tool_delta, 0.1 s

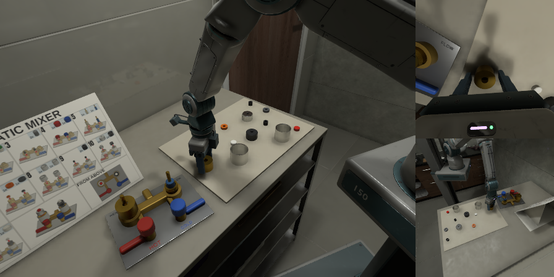R -52 540 557, -1 100 0, 32 0 95, 61. Base. Camera 571, -5 62 78, 100 8 0

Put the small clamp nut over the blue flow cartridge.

R500500506500500500500 B500500500
